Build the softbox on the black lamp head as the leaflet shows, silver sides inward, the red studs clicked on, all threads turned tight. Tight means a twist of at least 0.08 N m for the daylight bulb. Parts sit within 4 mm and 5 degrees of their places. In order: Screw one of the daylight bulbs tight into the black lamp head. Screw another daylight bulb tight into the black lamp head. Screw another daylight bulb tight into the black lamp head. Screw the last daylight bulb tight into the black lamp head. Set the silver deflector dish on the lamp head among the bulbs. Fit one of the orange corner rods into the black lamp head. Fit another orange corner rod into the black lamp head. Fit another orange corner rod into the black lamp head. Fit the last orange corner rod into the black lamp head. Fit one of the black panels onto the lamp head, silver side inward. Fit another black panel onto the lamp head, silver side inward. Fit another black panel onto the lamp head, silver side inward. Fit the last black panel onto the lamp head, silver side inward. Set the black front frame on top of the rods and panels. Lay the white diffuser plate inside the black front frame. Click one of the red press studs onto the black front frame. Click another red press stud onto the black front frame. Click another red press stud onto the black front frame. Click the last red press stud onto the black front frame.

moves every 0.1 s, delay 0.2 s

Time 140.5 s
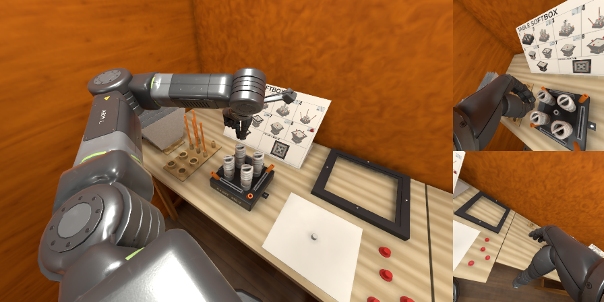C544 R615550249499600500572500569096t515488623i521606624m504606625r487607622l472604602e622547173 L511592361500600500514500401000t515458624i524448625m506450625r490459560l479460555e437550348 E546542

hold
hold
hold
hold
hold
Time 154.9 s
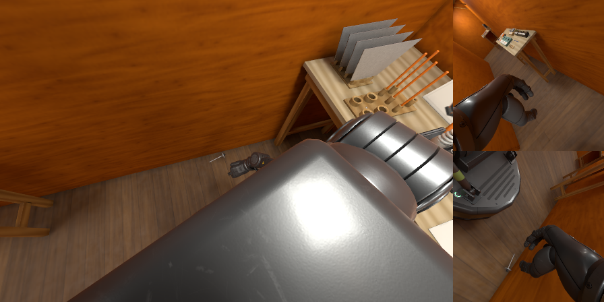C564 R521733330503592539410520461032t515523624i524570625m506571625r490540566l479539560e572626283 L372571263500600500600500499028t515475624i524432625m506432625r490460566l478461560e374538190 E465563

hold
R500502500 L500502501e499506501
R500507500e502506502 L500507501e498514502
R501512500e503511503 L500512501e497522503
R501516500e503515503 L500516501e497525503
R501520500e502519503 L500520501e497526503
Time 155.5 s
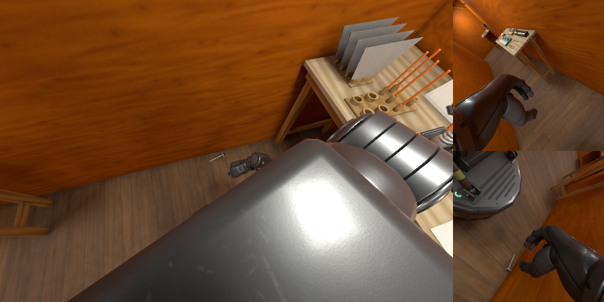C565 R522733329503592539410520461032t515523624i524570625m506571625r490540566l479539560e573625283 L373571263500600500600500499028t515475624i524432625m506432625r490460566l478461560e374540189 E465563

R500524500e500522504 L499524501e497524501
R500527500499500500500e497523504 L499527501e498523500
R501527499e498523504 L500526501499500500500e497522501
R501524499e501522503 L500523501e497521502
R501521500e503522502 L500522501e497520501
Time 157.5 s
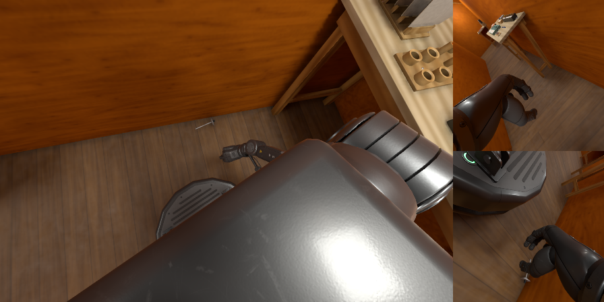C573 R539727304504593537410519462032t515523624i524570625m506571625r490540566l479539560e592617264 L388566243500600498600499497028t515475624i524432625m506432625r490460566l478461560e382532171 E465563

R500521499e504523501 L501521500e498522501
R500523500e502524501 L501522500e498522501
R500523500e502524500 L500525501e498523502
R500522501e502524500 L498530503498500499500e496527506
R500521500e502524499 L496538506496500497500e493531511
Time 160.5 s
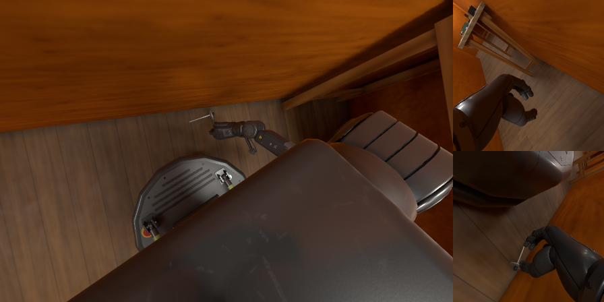C573 R555707280505592538408519466032t515523624i524570625m506571625r490540566l479539560e609602232 L399562230508599487599491493028t515475624i524432625m506432625r490460566l478461560e386522163 E465563

B524492501
B512496500
hold
hold
hold
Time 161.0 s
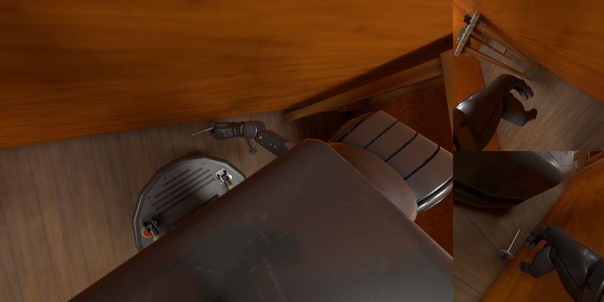C573 R555707280505592539408519466032t515523624i524570625m506571625r490540566l479539560e609602233 L399562229508599487599492493028t515475624i524432625m506432625r490460566l478461560e386523163 E465563

hold
hold
hold
hold
R499509501
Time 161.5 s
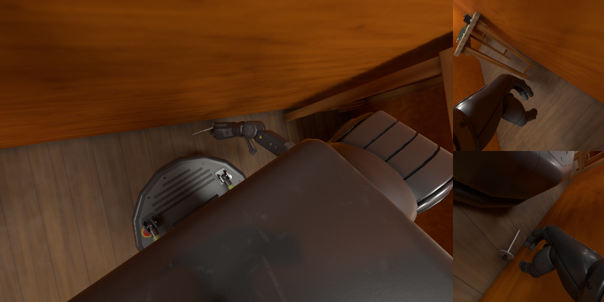C573 R555707281505592538408520466032t515523624i524570625m506571625r490540566l479539560e609602233 L399562230508599487599491493028t515475624i524432625m506432625r490460566l478461560e386522164 E465563

R499520502
R498532503500501499500
R498537503
R497535503
R499530504
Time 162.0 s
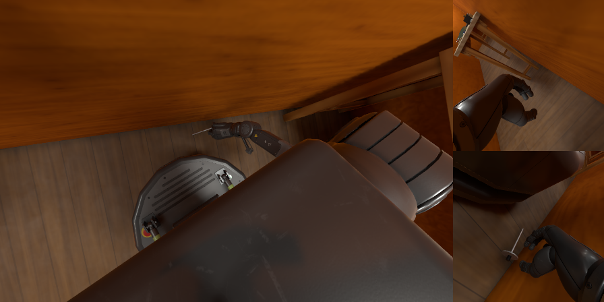C573 R554718282506592538408520467032t515523624i524570625m506571625r490540566l479539560e602607237 L399562230508599487599491493028t515475624i524432625m506432625r490460566l478461560e386522164 E465563

R500523505
R501520506
R502516507
R501513506
R500508504
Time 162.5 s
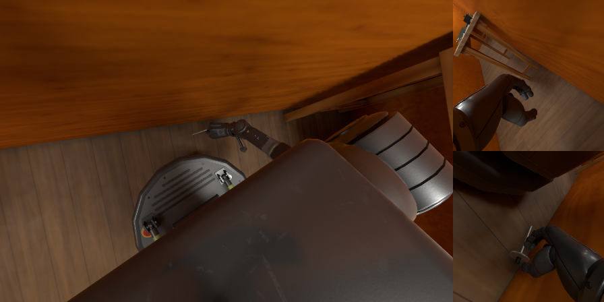C573 R555731285506592538408520467032t515523624i524570625m506571625r490540566l479539560e591614243 L399562230508599487599491493028t515475624i524432625m506432625r490460566l478461560e386522164 E465563

R500503501
hold
hold
hold
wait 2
R501498499
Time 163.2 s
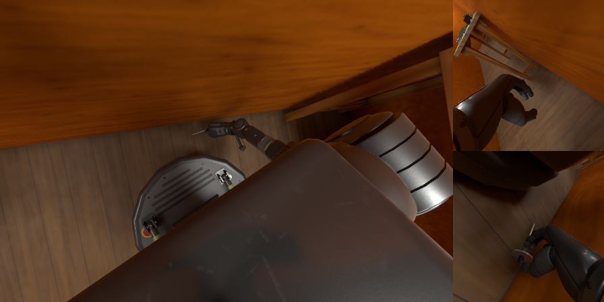C573 R554733285506592538408520467032t515523624i524570625m506571625r490540566l479539560e588615244 L399562230508599487599491493028t515475624i524432625m506432625r490460566l478461560e386522164 E465563

hold
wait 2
Rt500503500i500497500m500498500
Rt500505500i500495500m500496500
Ri500495500m500496500
Rt500504500i500495500m500496500
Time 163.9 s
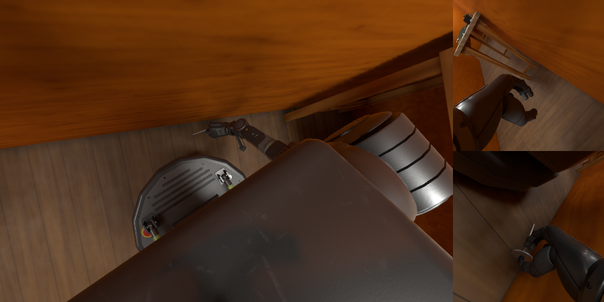C573 R555733285507592538408520467028t515525624i524568625m506569625r490540566l479539560e588615244 L399562230508599487599491493028t515475624i524432625m506432625r490460566l478461560e386522164 E465563

Rt500504500i500495500m500496500
Ri500495500m500496500
Rt500504500i500494500m500496500
Rt500504500i500494500m500495500
Rt500504500i500494500m500495500
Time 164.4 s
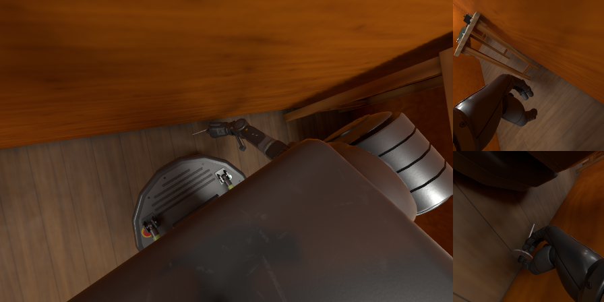C573 R555733285506592538408520467014t515532624i524559626m506562625r490540566l479539560e588615244 L399562230508599487599491493028t515475624i524432625m506432625r490460566l478461560e386522164 E465563

Rt500504500i500494500m500495500
Rt500504500i500494499m500495500
Rt500504500m500495500
Rt500502500i500499500m500495500
Ri499499500m500499500
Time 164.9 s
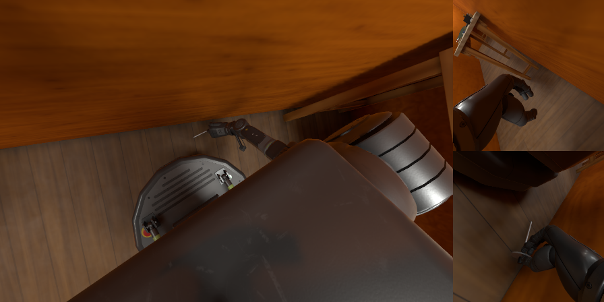C573 R555733285506592538408520467003t515536625i524552625m506555625r490540566l479539560e588615244 L399562230508599487599491493028t515475624i524432625m506432625r490460566l478461560e386522164 E465563

Rt501509497i498496498m499497498r500501499l500500499
Rt501517493i497491496m499494496r500500497l501500497
Rt502522491i497489495m499491495
Rt502520492r500500497
Rr500500497l501500497
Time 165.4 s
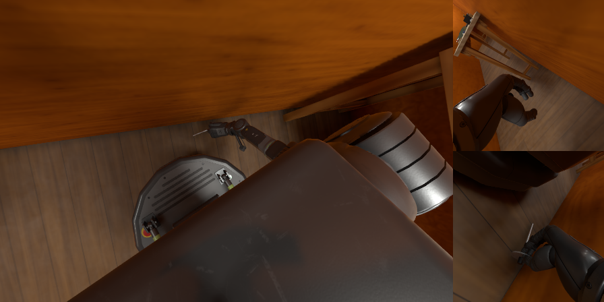C573 R555733285506592538408520467000t515538624i523552625m506554625r490540563l479539557e588615244 L399562230508599487599491493028t515475624i524432625m506432625r490460566l478461560e386522164 E465563

R500495500
R500490499r500500497
R501486498r500501497l500500498
R501485496
R501480496
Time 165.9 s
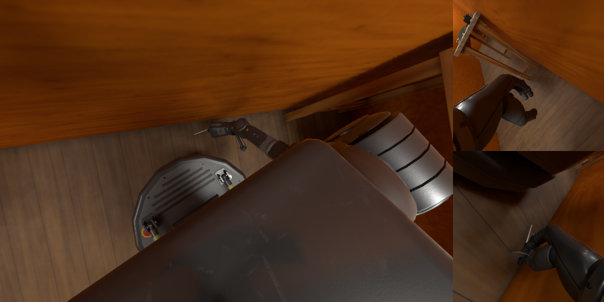C573 R555730285506592538408520467000t515538624i523552625m506553625r490540560l479539554e592613243 L399562230508599487599491493028t515475624i524432625m506432625r490460566l478461560e386522164 E465563

R501475495r500501498l500501498
R501470495
R501467494
R501465493
R502466494r500501499l500501499
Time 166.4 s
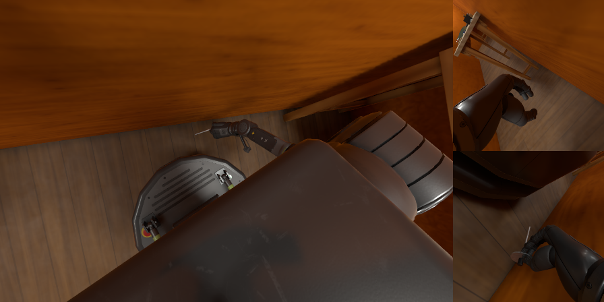C573 R555717282507592538408520467000t515539624i523552625m506553625r490541557l478540552e605606239 L399562230508599487599491493028t515475624i524432625m506432625r490460566l478461560e386522164 E465563

R501473495
R501481497
R501490499t502519493r499502499l500501500
hold
hold
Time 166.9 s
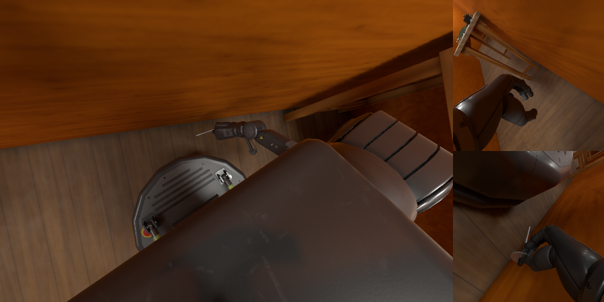C573 R556705280506592538408520467000t515539624i523552625m506554625r490542556l478541551e611600234 L399562230508599487599491493028t515475624i524432625m506432625r490460566l478461560e386522164 E465563

R500499500
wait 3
B497501500
B489504500
B477508500
B465512500
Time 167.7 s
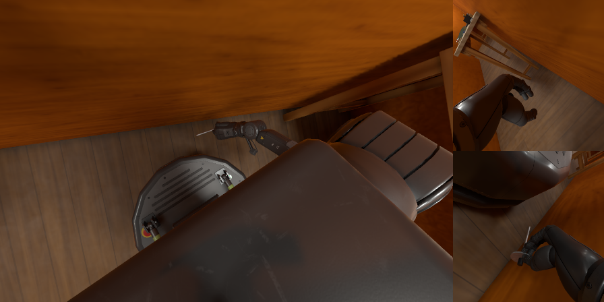C573 R556705280507592538408520467000t515539624i523552625m506554625r489543555l478542551e612600233 L399562230508599487599491493028t515475624i524432625m506432625r490460566l478461560e386522163 E465563

R501498499501500500500 B456515500
Rt501518492 B447518501
B442520501
B438521501
B438521500
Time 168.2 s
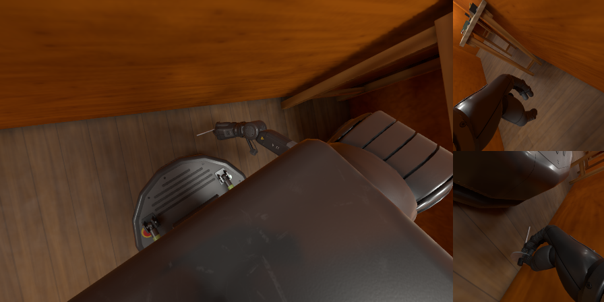C573 R556705280507592539408521467000t515539624i523552625m506554625r489543555l478542551e612600233 L399562229508599487599491493028t515475624i524432625m506432625r490460566l478461560e386522163 E465563

B439521500
B443519500
B450517501
B459514500
B468511500
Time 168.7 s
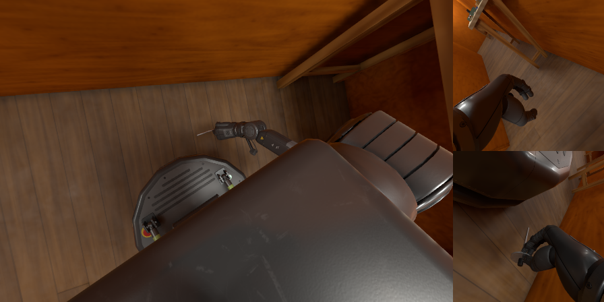C573 R556705281507592539408521467000t515539623i523552625m506554625r489543555l478542551e611600235 L398563230508599488599491493028t515475624i524432625m506432625r490460566l478461560e386523164 E465563

B480507500
B492503500
hold
hold
R500499500
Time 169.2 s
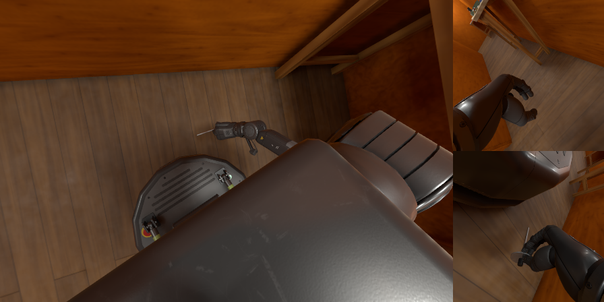C573 R556705280507592539408521467000t515539623i523552625m506554625r489543555l478542551e611600234 L399563230508599487599491493028t515475624i524432625m506432625r490460566l478461560e386522164 E465563

hold
hold
hold
hold
R500498500t501517493 L501497499
R499494501e497497496 L501493499e501495499
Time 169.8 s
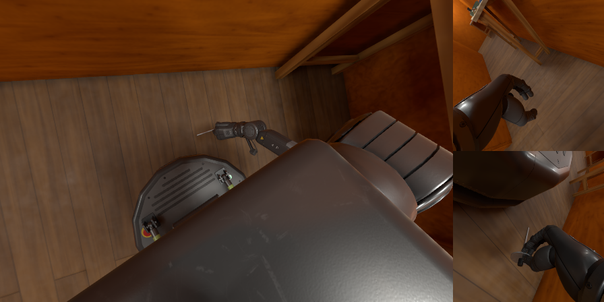C573 R556705280507592539408521467000t515539623i523552625m506554625r489543555l478542551e611600234 L399562230508599487599491493028t515475624i524432625m506432625r490460566l478461560e386522164 E465563

R499489502501500501500e495494493 L501487499501500501500e502489498
R499484503e494489493 L501482499e502483498
R499481501e494485493 L502480498e502480498
R499476502e494481494 L501476499e503477498
R500473501e495478493 L501473499501500500500e503475498
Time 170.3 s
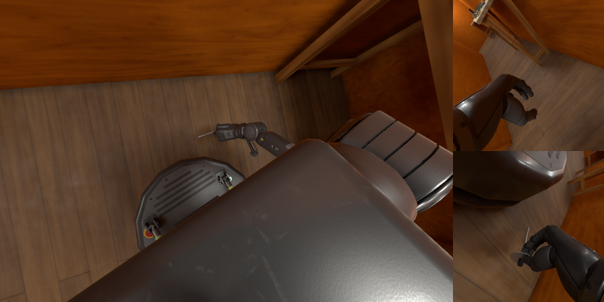C574 R552707286505592540408520466000t514539623i523552625m506554625r489543555l478542551e607604236 L397564232507599488600492494028t515475624i524432625m506432625r490460566l478461560e385525166 E465563

R500471500501500500500e497476494 L501471499e504474498
R500473500e497476495 L501472499e504473498
R500475500e497477496 L501473500e504472498
R500476500e497478498 L501475500e504473498
R500476499e498478498 L500476500e504474498
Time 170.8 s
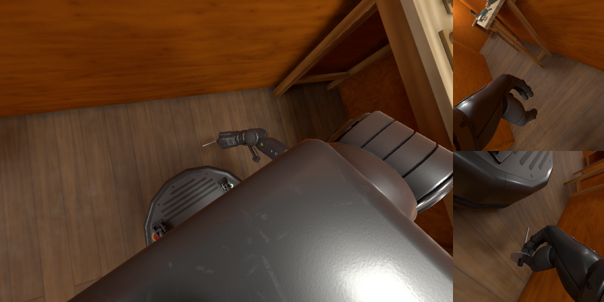C575 R545713298504591541409520464000t514539623i523552625m506554625r489543555l478542551e600612246 L391570240507599489600492496028t515475624i524432625m506432625r490460566l478461560e383531172 E465563

R500478499e497478499 L500478500e504475497
R500478499e497478499 L501477500e504474498
R501478500e497478499 L501478500e504475498
R501477500e498478499 L501477500e504476498
R501477500e498478499 L500478500e504477498
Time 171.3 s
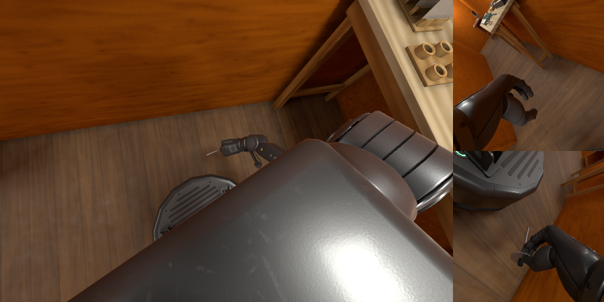C573 R538719307504591541409520463000t514539623i523552625m506554625r489543555l478542551e593617255 L385575247508599489600492497028t515475624i524432625m506432625r490460566l478461560e380535178 E465563

R500476499e499477499 L500476500e504476498
R500477499499500500500e498477499 L500477500e504477498
R500477499e498477499 L501476500e504477499
R500478500e498478500 L501478500e504477499
R501479499e499478500 L500479500e504478499
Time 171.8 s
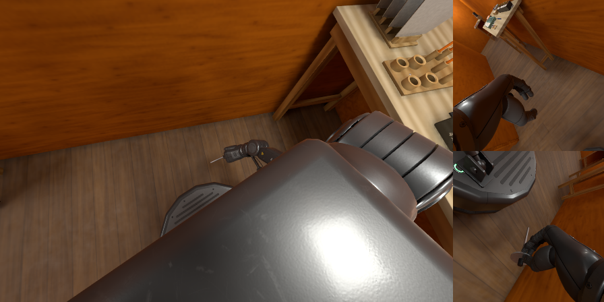C571 R532722315503592540410520462000t514539623i523552625m506554625r489543555l478542551e587621263 L380579254508599489600492498028t515475624i524432625m506432625r490460566l478461560e378538184 E465563

R501478499e499478500 L500479500e504479499
R501477500e499477499 L500478501e504479500
R501477500e499477500 L501477501499500500500e503479500
R501478499e499477500 L500478501e503480500
R501478499t500517494i498489495m500491495e500477500 L500477500e503480500
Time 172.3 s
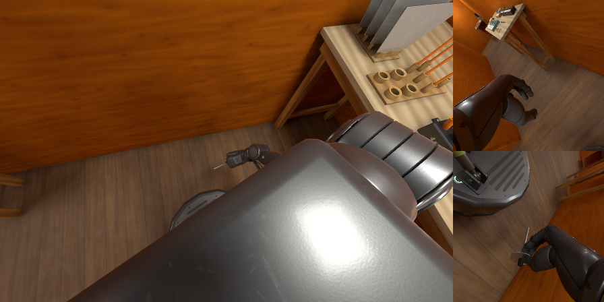C568 R528725321503592540410520461000t514539623i523552625m506554625r489543555l478542551e582623270 L375582260508599489600492499028t515475624i524432625m506432625r490460566l478461560e375541189 E465563

R500479499e499478501 L500478500e503481499
R500479500e499478501 L500479501e503482499
R501478500499500499500e499478501 L500479501e503483500
R501477500t501518493i497491496e500477500 L500479501e503483500
R501478499e500477501 L500478501e503484500
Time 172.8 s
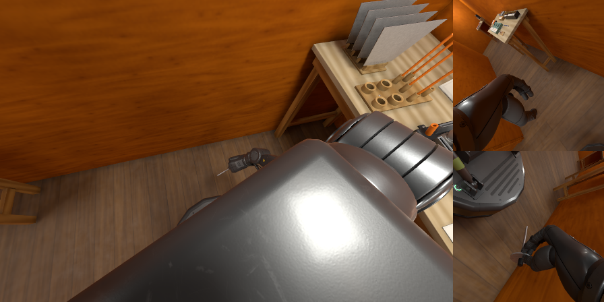C566 R524727326503592540410520461000t514538624i524551625m507554625r489543555l478542551e578625275 L371584264508599488600492499028t515475624i524432625m506432625r490460566l478461560e373545194 E465563

R501481499e499477502 L500481501e502486501
R500484499e496478503 L500484501e502487500
R501488500e496483502 L500489501e502492501
R500493499e499490502 L500493501500500499500e501499501
L500498500499500499500e500505501
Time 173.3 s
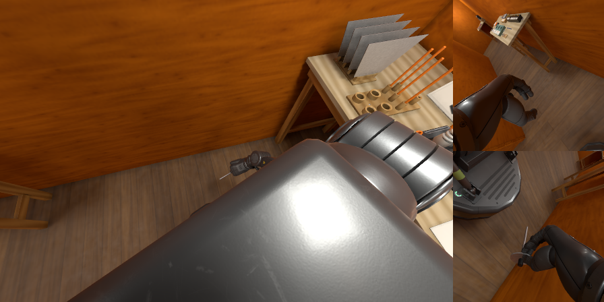C564 R522731329504592539410521461000t514538624i523551625m507553625r489543555l478542551e574627280 L369588268508599488600492499028t515475624i524432625m506432625r490460566l478461560e372550198 E465563

hold
R501499501
hold
Rt503518493m498490494
R500498500
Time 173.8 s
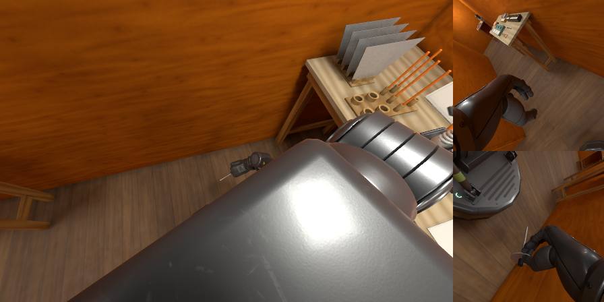C564 R522731329504592539410521461000t514538624i523551625m507553625r489543555l478542551e574626280 L369588268509599488600491499028t515475624i524432625m506432625r490460566l478461560e372551198 E465563

R495494499502497500500 L502494497501502501500
R490488497506492500500i498490496m500492496 L503489493502505502500e501490486
R481478495510487501500 L505481488503508502500e502487478
R474470493514482502500 L506477484504511502500
R467463494516481503500 L507474481505512502500
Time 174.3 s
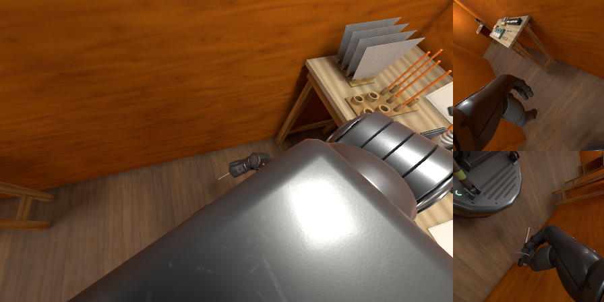C564 R518726328500589546414523454000t514538624i523551625m506553624r489543555l478542551e577625278 L370584266506599490600493493028t515475624i524432625m506432625r490460566l478461560e373549194 E465563

R465461494516481504500 L506474481505513502500
R464460495515482505500 L506474482505512502500
R464459496515482506500 L505476484505512502500
R465459496515483506500 L505480487504509502500
R465458496515483507500 L503486491502507501500
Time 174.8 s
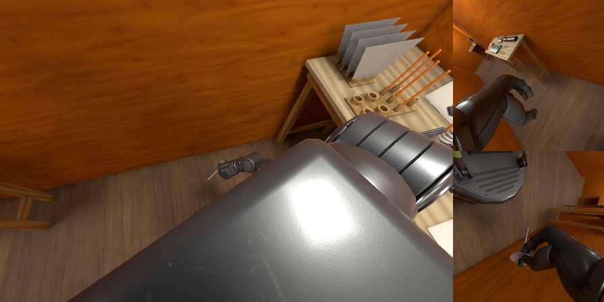C564 R498705326473571565432534435000t514538624i523551625m506553625r489543555l478542551e581623275 L373571256500600498595499470028t515475624i524432625m506432625r490460566l478461560e376546178 E465563

R465459497514484507500 L502492496501504500500
R466459497514484507500e503498511
R467458497514485507500e503497513
R468457496515484507500
R468457496515484507500
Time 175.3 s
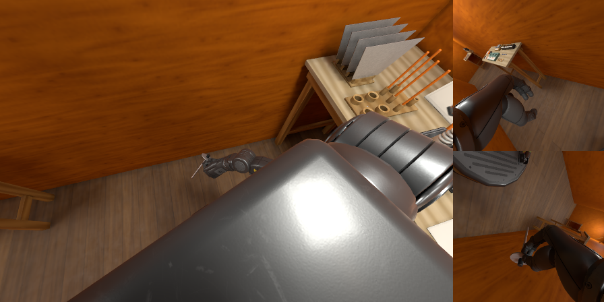C564 R480683324447549569446544428000t514538624i523551625m506553625r489543555l478542551e583622278 L373568254500600500594500465028t515475624i524432625m506432625r490460566l478461560e378546174 E465563

R468457497515483508500
R469456497516483508500
R470456497517483508500
R470455496518483508500e495494530
R471455496518482508500
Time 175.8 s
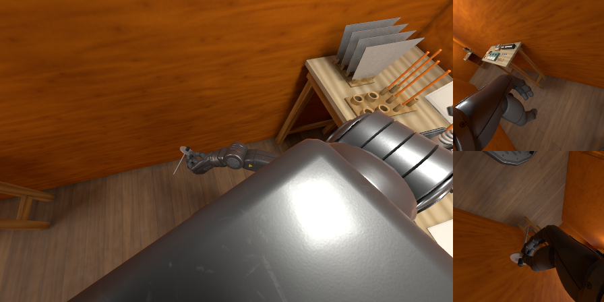C564 R464660321423522560461559429000t514538624i523551625m506553625r489543555l478542551e582621287 L373568254500600500594500466028t515475624i524432625m506432625r490460566l478461560e378546174 E465563

R472455496519481508500
R472454496520480508500
R472453495521480508500
R473454494521480508500
R473455493520480508500
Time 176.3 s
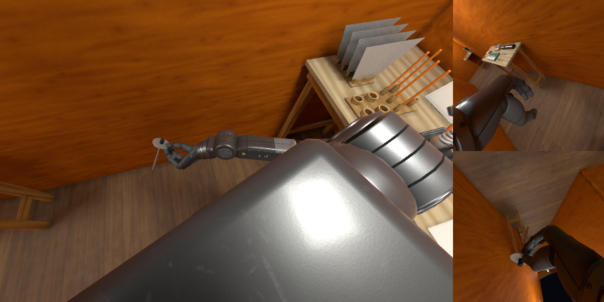C564 R450638317407496537472575440000t514538624i523551625m506553625r489543555l478542551e577616305 L373568254500600500594500466028t515475624i524432625m506432625r490460566l478461560e378546174 E465563

R472454492520479508500e476475547
R471454491520479508500e471471547
R470454491519479507500e468469544
R470453491517479506500e464469538
R470453490517478505500e461470533
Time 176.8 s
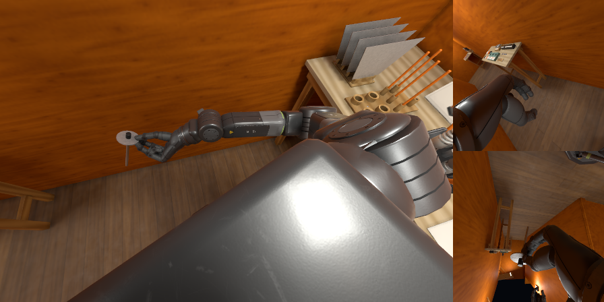C564 R435615311403476498479589460000t514538624i523551625m506553625r489543555l478542551e564604327 L373568254500600500594500466028t515475624i524432625m506432625r490460566l478461560e378546173 E465563

R470452490516478504500
R471452490515479503500
R472450490514479501500
R474449490513480499500
R476446490513482497500
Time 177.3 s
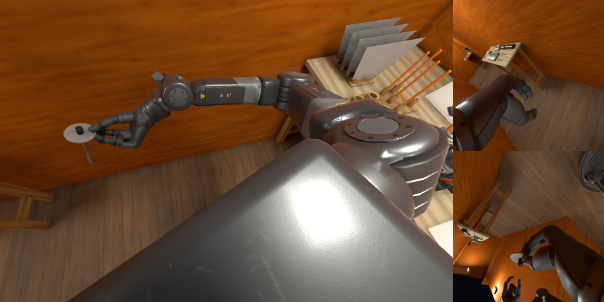C564 R421592305413477457485596479000t514538624i523551625m506553625r489543555l478542551e543590339 L373569254500600500594500466028t515475624i524432625m506432625r490460566l478461560e378546173 E465563

R478446491512484495500t504518493m499491495
R482447491511486494500
R486452492509489494500
R491463494507493495500
R495474496505496496500
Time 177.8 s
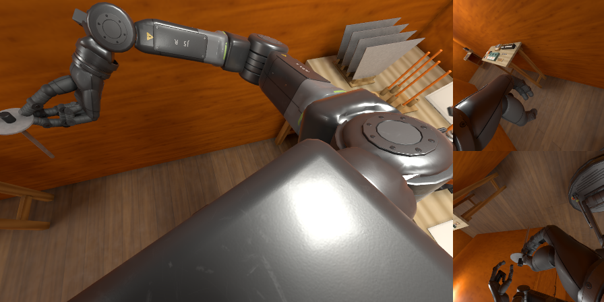C564 R410565298427496431498600497000t515538624i523551625m506553624r489543555l478542551e521570343 L373569254500600500594500466028t515475624i524432625m506432625r490460566l478461560e379546173 E465563

R498486498
hold
hold
hold
hold
R502499500
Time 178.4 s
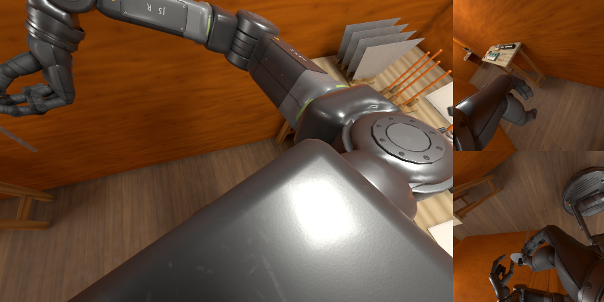C564 R409561298429500430500600500000t515538624i523551625m506553624r489543555l478542551e516563343 L373568254500600500594500466028t515475624i524432625m506432625r490460566l478461560e378546174 E465563

L502498499
R503499500
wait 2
R501499500
hold
B501499498
B501497493
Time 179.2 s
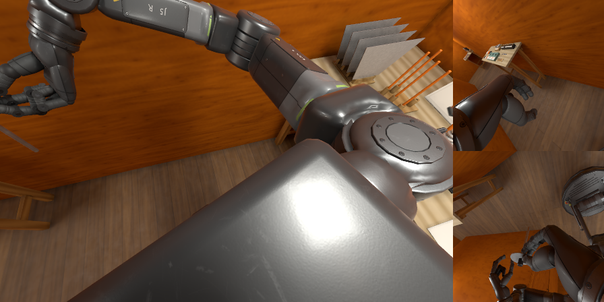C564 R409561298429500430500600500000t515538624i523551625m506553624r489543555l478542551e516563343 L374568254500600500594500466028t515475624i524432625m506432625r490460566l478461560e378546173 E465563

B502494486
B502492480
B503489475
B503487469
B504484463
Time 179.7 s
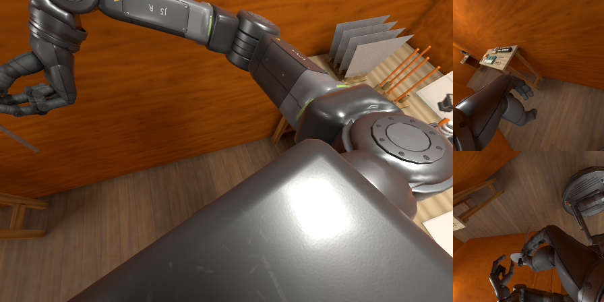C564 R410561298429500430500600500000t515538624i523551625m506553624r489543555l478542551e516563343 L374568254500600500594500466028t515475624i524432625m506432625r490460566l478461560e379546174 E465563

Rt503518493m499492496 B505482457
B505480452
B505478446
B506476442
L502498499 B507473437
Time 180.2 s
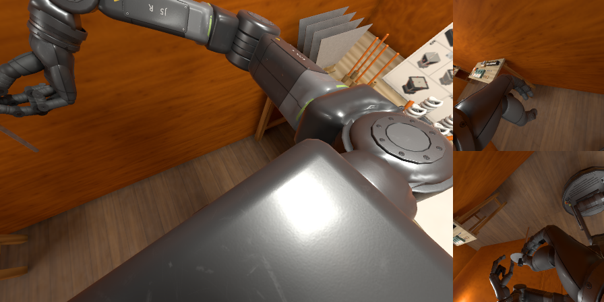C564 R410561298429500430500600500000t515538624i523551625m505553624r489543555l478542551e517563343 L374568254500600500594500466028t515475624i524432625m506432625r490460566l478461560e379546174 E465563

B507471433
B507470429
Rm500493497 B507469426
B507467422
B507466420
